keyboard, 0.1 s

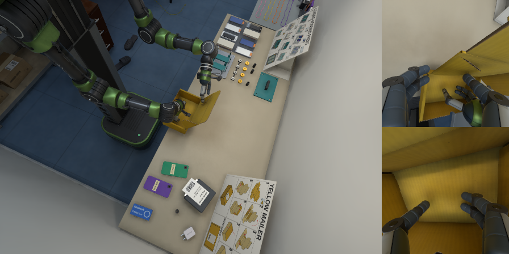R 13 1009 475, 15 98 16, -48 22 -85, 59, tips 0 -39 146, 12 38 147, -12 36 147. L 145 885 528, 9 90 -42, -33 -37 -87, 63, tips 0 42 146, 12 -38 147, -12 -38 147. Base. Camera 1887, 7 93 36, 100 -8 0

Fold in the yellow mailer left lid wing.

R> z5 L> a6 r2 w4 k1 j1 x1 thumb 0 -1 0
